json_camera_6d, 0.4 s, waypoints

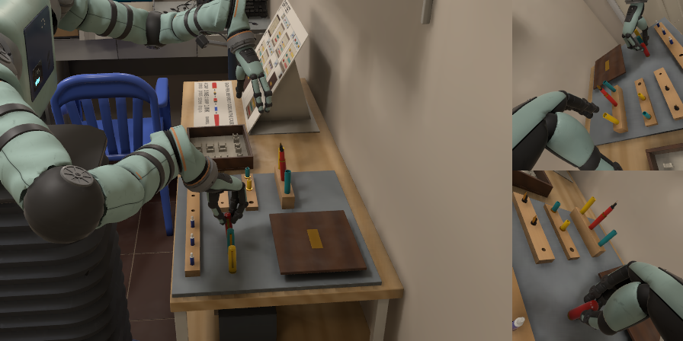R -51 88 1093, 5 87 50, 86 -29 42, 6, tips 13 28 104, 21 47 106, 6 45 105. L -11 -155 1295, 1 87 49, -57 -40 72, 81, tips 12 10 103, 20 -88 105, 5 -90 105. Base. Camera 661, 0 -88 -48
{"right": {"position": [-0.051, 0.088, 1.093], "rotation": [-0.511, -0.407, 0.757, 0.858, -0.291, 0.422], "gripper": 0.006, "thumb": [0.013, 0.028, 0.104], "index": [0.021, 0.047, 0.106], "middle": [0.006, 0.045, 0.105]}, "left": {"position": [-0.011, -0.155, 1.295], "rotation": [-0.820, 0.283, -0.498, -0.573, -0.395, 0.718], "gripper": 0.081, "thumb": [0.012, 0.010, 0.103], "index": [0.020, -0.088, 0.105], "middle": [0.005, -0.090, 0.105]}, "base": [0.000, 0.000, 0.000]}

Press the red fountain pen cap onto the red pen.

{"right": {"position": [-0.051, 0.066, 1.081], "rotation": [-0.510, -0.407, 0.757, 0.859, -0.290, 0.423], "gripper": 0.000, "thumb": [0.014, 0.039, 0.101], "index": [0.019, 0.040, 0.103], "middle": [0.005, 0.039, 0.103]}, "left": {"position": [-0.011, -0.155, 1.294], "rotation": [-0.820, 0.283, -0.498, -0.573, -0.395, 0.718], "gripper": 0.065, "thumb": [0.012, -0.002, 0.104], "index": [0.020, -0.076, 0.105], "middle": [0.005, -0.077, 0.105]}, "base": [0.001, 0.001, -0.001]}
